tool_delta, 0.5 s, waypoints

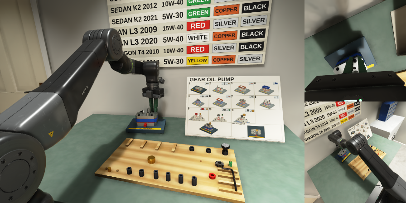R -7 315 921, 0 100 0, 85 0 -53, 15. Base. Camera 410, -1 28 96, 100 5 0

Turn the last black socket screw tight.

R500500500500500500485 B500500500
